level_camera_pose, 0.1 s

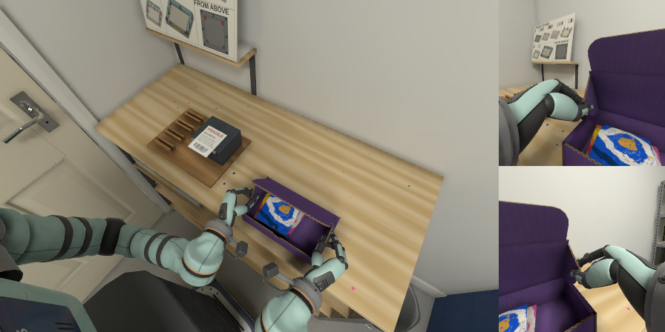R 142 547 140, 17 53 83, 94 -35 3, 0, tips 23 40 102, 26 55 107, 4 39 102. L -20 551 255, 72 54 44, 28 36 -89, 0, tips 24 -41 102, 16 -50 106, 4 -36 101. Base. Camera 646, -5 84 54, 100 6 0
R536637285517553583594465503000t500500500i500500500m500500500 L495638314572554544528536411000t500500500i500500500m500500500 B500500500

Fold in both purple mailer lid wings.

R535636286515554583593465506000t493518490i490476491 L496637314573554542526535410000t492485492i501522490
